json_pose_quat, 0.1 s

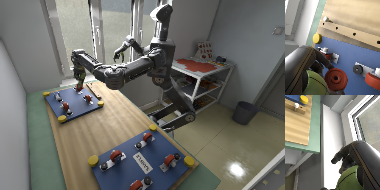R 406 -180 175, 0 0 -100, 94 34 0, 35, tips 15 12 124, 15 81 125, 6 44 74, -10 40 66, -21 39 60. L 532 299 131, 14 35 -92, -34 90 29, 27, tips 16 -17 124, 15 -73 125, 6 -45 63, -10 -42 56, -22 -42 51. Base. Camera 43 1021 565, 7 -85 -52, -99 -13 8
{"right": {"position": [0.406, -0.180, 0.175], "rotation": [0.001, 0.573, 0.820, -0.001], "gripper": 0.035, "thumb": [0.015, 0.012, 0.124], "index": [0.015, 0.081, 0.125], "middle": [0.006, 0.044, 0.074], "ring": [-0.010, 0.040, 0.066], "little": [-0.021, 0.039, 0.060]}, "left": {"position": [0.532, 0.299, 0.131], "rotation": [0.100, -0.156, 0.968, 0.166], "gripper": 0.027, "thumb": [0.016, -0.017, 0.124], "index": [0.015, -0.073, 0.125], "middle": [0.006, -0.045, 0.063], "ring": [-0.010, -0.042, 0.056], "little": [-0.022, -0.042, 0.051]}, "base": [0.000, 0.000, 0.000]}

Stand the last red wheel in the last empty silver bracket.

{"right": {"position": [0.406, -0.180, 0.174], "ring": [-0.010, 0.041, 0.066]}, "left": {"position": [0.564, 0.306, 0.126], "rotation": [0.160, -0.208, 0.950, 0.172], "gripper": 0.012, "thumb": [0.016, -0.035, 0.121], "index": [0.017, -0.055, 0.121], "little": [-0.021, -0.041, 0.051]}}
